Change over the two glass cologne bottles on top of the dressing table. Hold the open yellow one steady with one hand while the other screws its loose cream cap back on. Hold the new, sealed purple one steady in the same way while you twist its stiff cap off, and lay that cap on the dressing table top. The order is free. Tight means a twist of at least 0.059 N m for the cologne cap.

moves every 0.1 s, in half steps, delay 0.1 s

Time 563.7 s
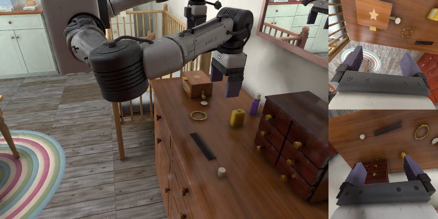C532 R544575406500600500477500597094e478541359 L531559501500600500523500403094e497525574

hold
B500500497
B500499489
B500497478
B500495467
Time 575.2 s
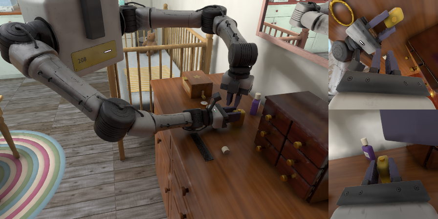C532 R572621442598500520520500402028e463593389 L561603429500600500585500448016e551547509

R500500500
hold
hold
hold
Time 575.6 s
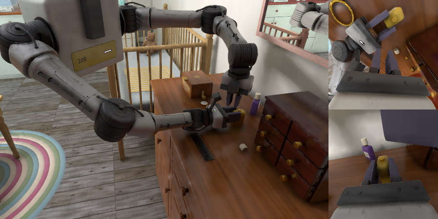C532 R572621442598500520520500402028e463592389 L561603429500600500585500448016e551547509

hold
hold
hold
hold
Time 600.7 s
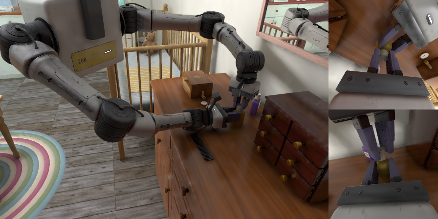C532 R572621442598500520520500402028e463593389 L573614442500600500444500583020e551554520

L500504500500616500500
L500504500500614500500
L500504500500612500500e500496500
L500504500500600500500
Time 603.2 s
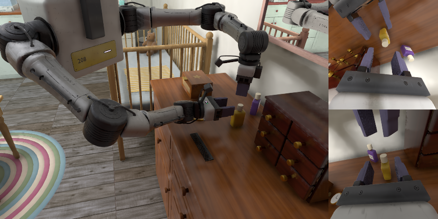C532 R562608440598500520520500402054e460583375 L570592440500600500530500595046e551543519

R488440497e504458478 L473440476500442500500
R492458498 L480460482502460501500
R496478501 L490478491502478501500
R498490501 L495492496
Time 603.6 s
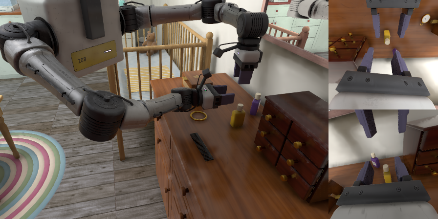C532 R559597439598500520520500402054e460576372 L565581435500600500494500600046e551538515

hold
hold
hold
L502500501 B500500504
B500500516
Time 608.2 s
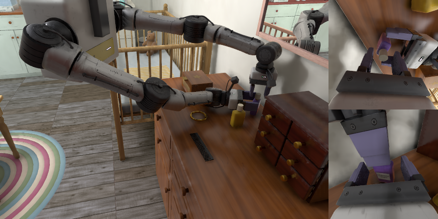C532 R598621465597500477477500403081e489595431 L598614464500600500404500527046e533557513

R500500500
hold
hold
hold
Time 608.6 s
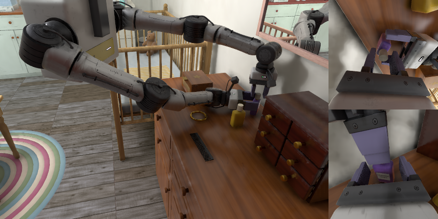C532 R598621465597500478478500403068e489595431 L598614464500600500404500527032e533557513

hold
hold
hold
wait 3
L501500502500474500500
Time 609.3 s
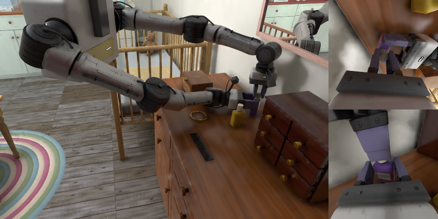C532 R598621465597500478478500403051e489595431 L598614464500600500404500527020e533557513

L501500502500448500500e499494502
L499500502500422500500
L499500502500406500500
L500500500500396500500
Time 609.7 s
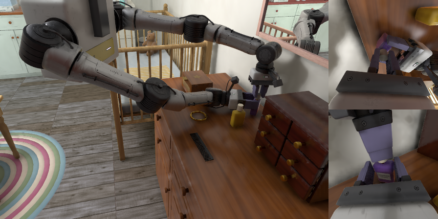C532 R598621465598499478478500402051e489595431 L598614464500600500401500488020e533557513

L502500501500394500500
L502500501500396500500e498494499
L501500502500398500500
L499500502500396500500
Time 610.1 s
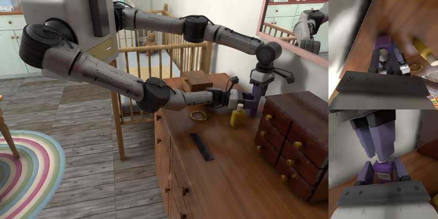C532 R598621465598500478478500402051e489595431 L598614464500600500429500430020e533557513

L499500502500396500500
L499500502500396500500
L501500502500398500500e502498499
L502500501500398500500
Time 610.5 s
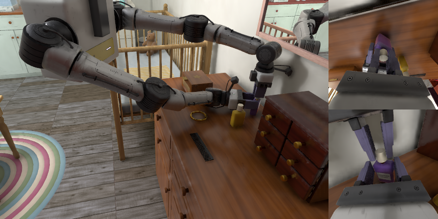C532 R598621465598499478478500402051e489595431 L598614464500600499504499400020e533557513

L500500500500400500500
L499500502500410500500
L499500502500428500500e501494502
L501500502500458500500
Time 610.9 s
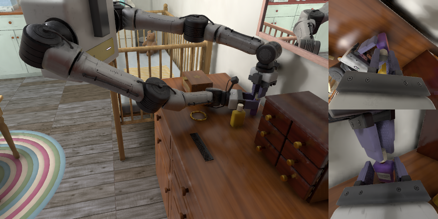C532 R598621465598499478478500402051e489595431 L598613464500600499560500420020e533557513

hold
hold
L500500500501500498514
hold
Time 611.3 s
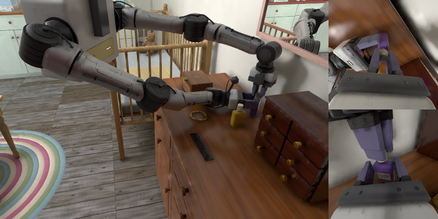C532 R598621465598499478478500402051e489595431 L598613464500600499574500432020e533556513

hold
hold
hold
L500500500
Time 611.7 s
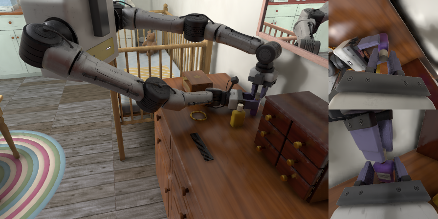C532 R598621464597500477477500403051e489595431 L598613464500600500574500433031e533556513

L500500500500504500500
L500500500500526500500
L501500498500550500500
L500500500500576500500
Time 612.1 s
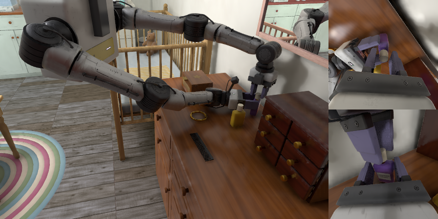C532 R598621464597500477477500403051e489595431 L598613464500600500569499428034e533556514

L500500500500592500500
L500500500500600500500
L500500500500602500500e501496498
L500500500500602500500
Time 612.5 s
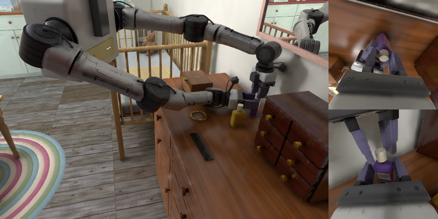C532 R598621464597500477477500403051e489595431 L598613464500600499515499401034e533557513

L500500500500604500500
L500500500500604500500
L500500500500604500500
L500500500500602500500
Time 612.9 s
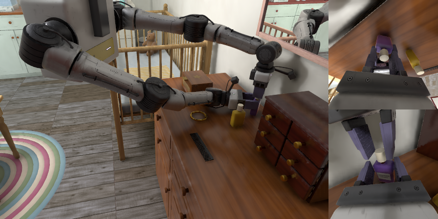C532 R598621464597500477477500403051e489595431 L598613464500600499437499423034e533557513

L500500500500602500500e501496496
L500500500500602500500
L500500500501600498500
L500500500501588498500
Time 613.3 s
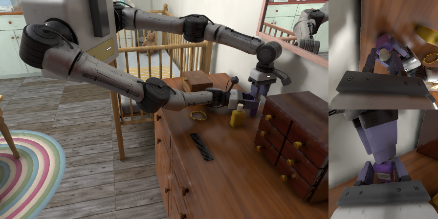C532 R598621465597500477477500403051e489595431 L598613464500600499401500485034e533557513

L500500500500572500500
L500500500500542500500
L500500500500516500500
hold
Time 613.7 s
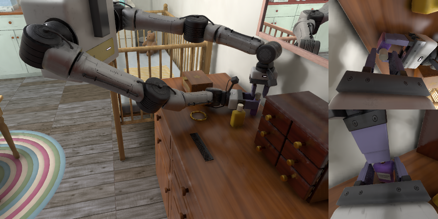C532 R598621465597500478478500403051e489595431 L598613464500600500404500527034e533557513

L500500500
L500500500500498500477
hold
hold
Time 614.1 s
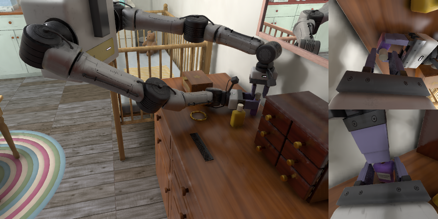C532 R598621465597500477477500403051e489595431 L598613464500600500404500527032e533557513

hold
hold
hold
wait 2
L500500500500476500500
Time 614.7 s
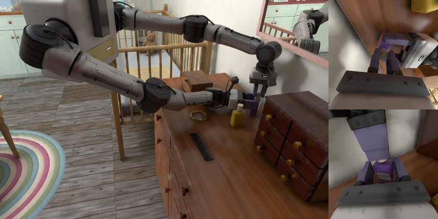C532 R598621465597500478478500403051e489595431 L598613464500600500404500527020e533557513

L500500500500448500500
L500500500500424500500e501494498
L500500500500408500500
L500500500500400500500
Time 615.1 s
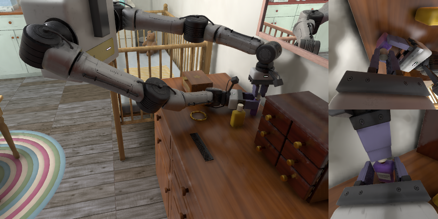C532 R598621465597500478478500403051e489595431 L598613464500600500401500487020e533556513

L500500500500396500500
L502500501500396500500
L502500501500396500500e501496496
L502500501500396500500
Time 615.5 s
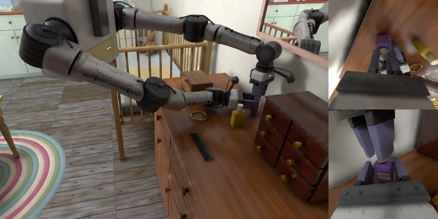C532 R598621465597500478478500403051e489595431 L598613464500600500429500430020e533557513

L502500501501398498500
L502500501501398498500
L501500502500396500500
L503500503500396500500e498494501
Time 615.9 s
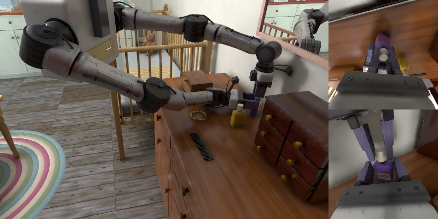C532 R598621465597500478478500403051e489595431 L597613464500600500494500400020e533556513

L503500503500398500500
L501500502501410498500
L501498502501428498500
R499500498 L501492502500458500500
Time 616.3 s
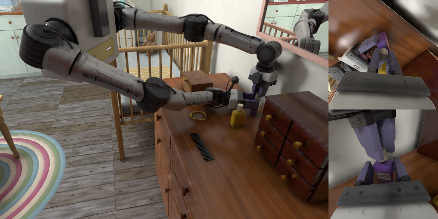C532 R598621465598500478478500402051e489595431 L598613464500600499560500420020e533556513

L501488502
hold
L502496501
hold
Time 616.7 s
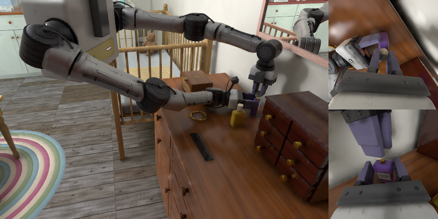C532 R598621465597500478478500403051e489595431 L598611464500600499574500433020e533555514

hold
L497492510
L493484525500498500500
L489488557500488500500e512480586
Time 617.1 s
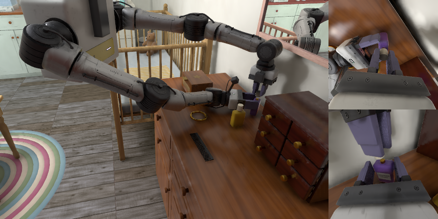C532 R598621464597500478478500403051e489595431 L598611465500600499574500432020e533555515

Re504494501 L482498582500480500500e509482610
L478510598500476500500e505488619
L476518595499476502500
L478534589499476502500
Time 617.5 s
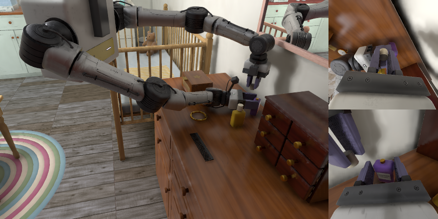C532 R598621465597500478478500403051e489595431 L594610480501600500581499442020e535551535

L479546585500474500500
L480558582502474501500
L481560576501476502500
L486560558499480502500
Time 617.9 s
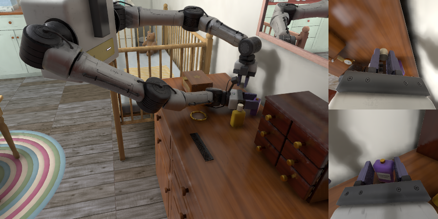C532 R598621464597500478478500403051e489595430 L590619498500600500590500457020e533555554

L492556537500482500500e489520526
L497546518501488498500e496514507
L500532506
L499520502500498500500
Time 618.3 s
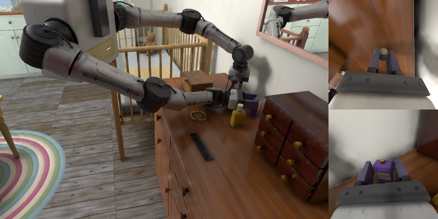C532 R598621465597500478478500403051e489595430 L588631507500600500595500469020e531560560

L500510500
hold
hold
hold
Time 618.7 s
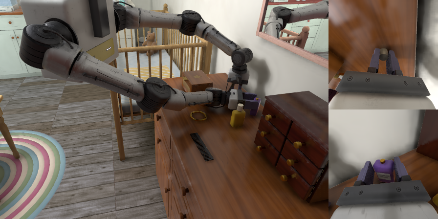C532 R598621464597500478478500403051e489595430 L588633507500600500595500470020e531561559

R500500500500500500529 L500502500500500500526
hold
hold
hold
hold
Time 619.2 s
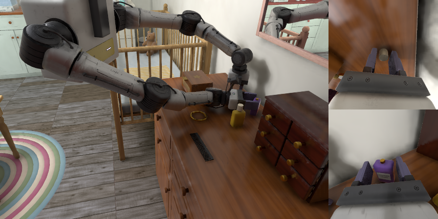C532 R598621464597500477477500403064e489595430 L588633507500600500595500470036e531561559

L500498500
hold
hold
R493498502 L500494500
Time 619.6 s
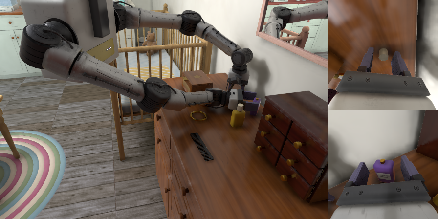C532 R598621464597500477477500403080e489595430 L588633507500600500595500470046e531561559

R482494504 L500484500
R472482505 L500466500
R467460508 L500448500
R471442507e502494453 L500438500
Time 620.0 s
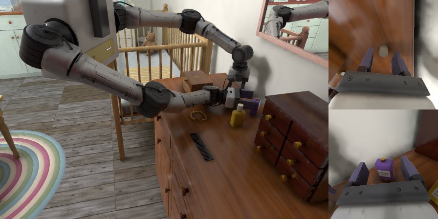C532 R594618465597500477477500403080e489597426 L588628507500600500595500470046e531559560

R480432505e506488462 L502436501
R491438504e502496478 L502444501
R493454502e497506489 L500458500
R496472501 L498472499
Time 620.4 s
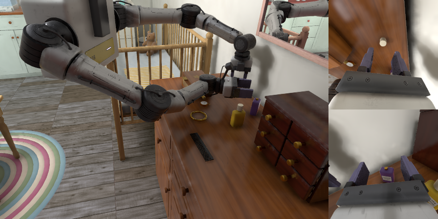C532 R590605467597500478478500403080e489596418 L588615507500600500595500470046e530552563

R498484499 L500486500
R500492500 L500494500
R500496500
hold
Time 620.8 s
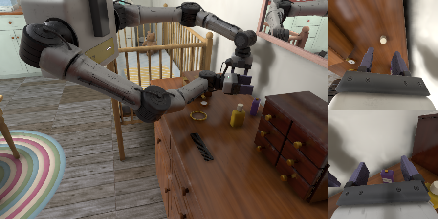C532 R589602466597500477477500403080e489596417 L588613507500600500595500470046e530551563

hold
hold
hold
hold
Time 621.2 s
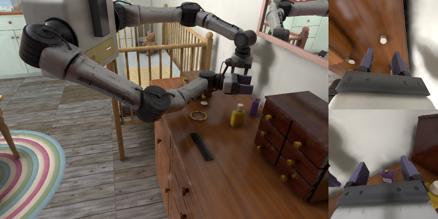C532 R589602466597500477477500403080e489596417 L588613507500600500595500470046e530551563

hold
hold
hold
hold
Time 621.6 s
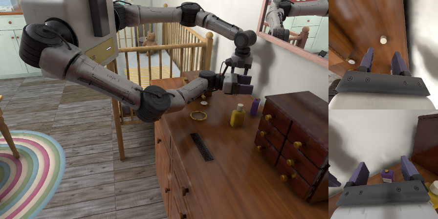C532 R589602467597500477477500403080e489596417 L588613507500600500595500470046e530551563

done
